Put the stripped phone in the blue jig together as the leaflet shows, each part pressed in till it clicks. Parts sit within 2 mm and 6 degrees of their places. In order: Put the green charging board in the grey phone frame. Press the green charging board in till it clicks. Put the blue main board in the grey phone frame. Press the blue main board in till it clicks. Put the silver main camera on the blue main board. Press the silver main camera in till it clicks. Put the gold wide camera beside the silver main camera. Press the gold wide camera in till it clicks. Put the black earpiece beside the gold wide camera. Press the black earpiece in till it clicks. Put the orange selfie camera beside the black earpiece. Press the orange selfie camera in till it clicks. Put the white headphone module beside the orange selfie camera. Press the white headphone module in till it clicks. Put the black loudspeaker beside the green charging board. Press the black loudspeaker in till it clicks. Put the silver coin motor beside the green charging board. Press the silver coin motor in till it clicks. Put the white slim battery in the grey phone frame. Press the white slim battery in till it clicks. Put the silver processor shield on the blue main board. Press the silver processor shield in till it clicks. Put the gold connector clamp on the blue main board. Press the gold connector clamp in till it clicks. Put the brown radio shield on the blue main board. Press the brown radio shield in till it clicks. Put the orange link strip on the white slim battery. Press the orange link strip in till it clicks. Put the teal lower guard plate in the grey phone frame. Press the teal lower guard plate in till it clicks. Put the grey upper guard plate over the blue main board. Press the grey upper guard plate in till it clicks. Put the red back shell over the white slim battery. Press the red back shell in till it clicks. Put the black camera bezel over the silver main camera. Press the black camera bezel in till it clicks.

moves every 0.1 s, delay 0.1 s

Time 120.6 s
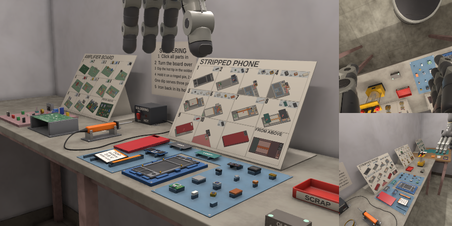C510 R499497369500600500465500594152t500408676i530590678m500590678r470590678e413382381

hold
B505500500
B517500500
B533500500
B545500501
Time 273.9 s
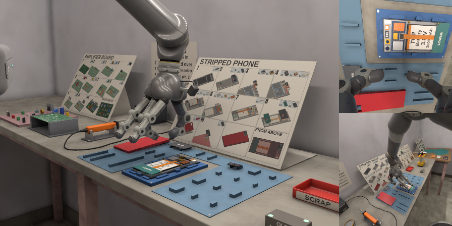C510 R496561490492599492426488433042t500466658i530625656m500531660r470625657e427430481

R515510538
R511511527
R506508514
hold
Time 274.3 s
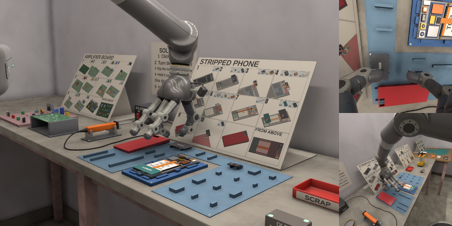C510 R503565507491599492427488433042t500466658i530625656m500531660r470625657e431442484

hold
hold
R499509499
R499518499
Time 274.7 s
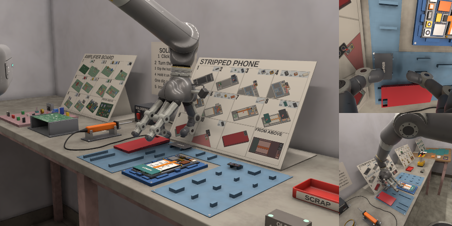C510 R504565508492599493426489433042t500466658i530625656m500531660r470625657e432443484

R499517498
R499511499
R497505498
R495502498
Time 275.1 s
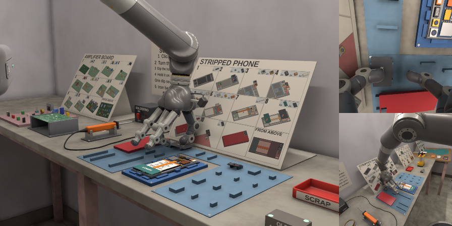C510 R503572508492599493426489433041t500467658i530625656m500531660r470625657e433446485

R494502498
R494501497
R493501497
R493501497t500500501
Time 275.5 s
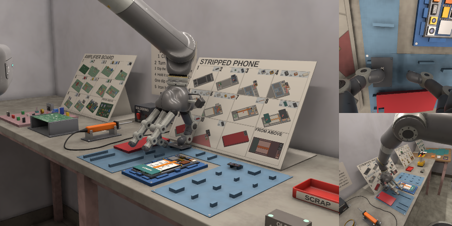C510 R501572507492599494426490433041t500467657i530625656m500531660r470625657e431445485

R493501497
R494501497
R495502498
hold
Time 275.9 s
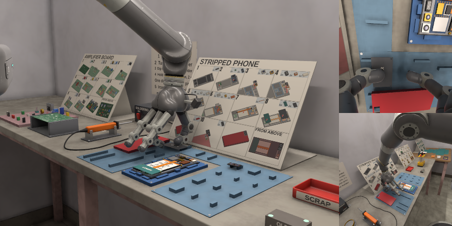C510 R499572506492600494426490433041t500467658i530625656m500531660r470625657e429444485

R498501499
hold
R500499499t500499501
R501497499t500497501m500502500
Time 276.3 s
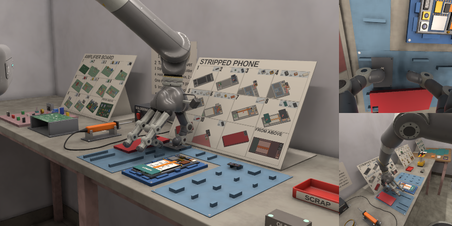C510 R498572506492599494426490433041t500467657i530625656m500531660r470625657e429443485

R501494500t500497501
R501491501500501500500t500498500
R503493505502501498500
R507497508504500496500
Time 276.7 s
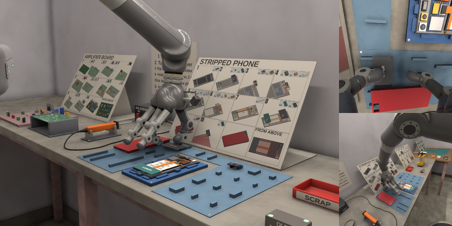C510 R498570506492599493426490433045t500465658i530625656m500533660r470625657e428442485

R508500510504500495500
R507502510504500495500
R504502506
hold
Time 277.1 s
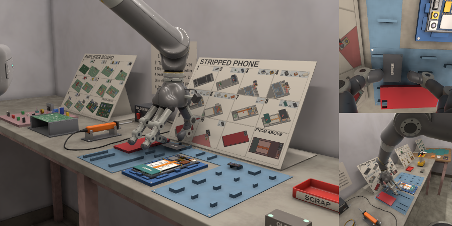C510 R501569510499600499425498433045t500464658i530625656m500533660r470625657e427441485

hold
R500500500
hold
R502502498
R504503496t500502500m500499500
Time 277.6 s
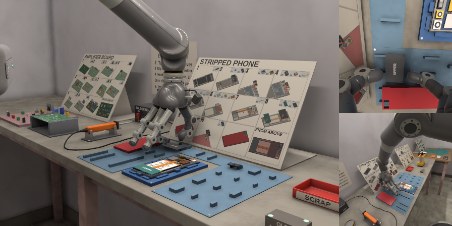C510 R502570511499600500426499433045t500464658i530625656m500533660r470625657e427441485

R503505497t500499500i500497502m500498499r500498502
R501507499t500501500i500499500m500498500r500501500
R500507500t500502500
R500505500
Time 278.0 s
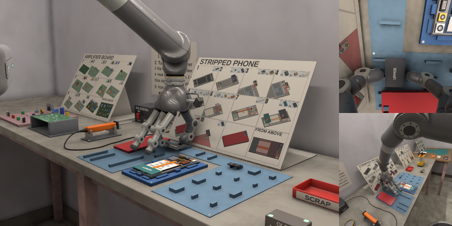C510 R503572510499600500426499433043t500465658i530623658m500531660r470625657e429443485

hold
Ri500500501
R500500500t500505500i500501500m500496500
Rt500506500m500495500
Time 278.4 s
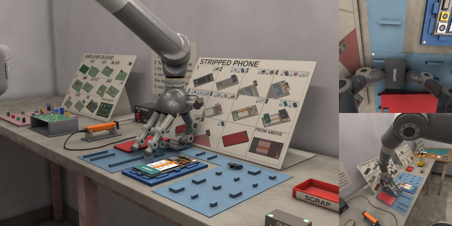C510 R503573510499600500426499433041t500467658i530625656m500531660r470624657e429444486

Rm500495500
Rt500504499m500495500
Rt500499499m500498499
Ri500499501r500498501
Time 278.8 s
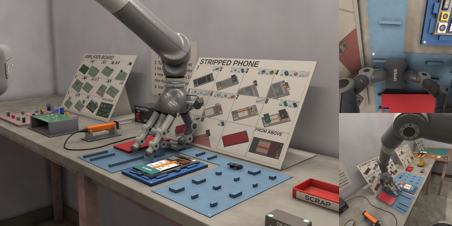C510 R503573510499600500426499433032t500472658i530624658m500527660r470624657e429444486

Rt500500499i500498502m500498499r500497503
Ri500497503
Rt500501500r500499500
Ri500498502
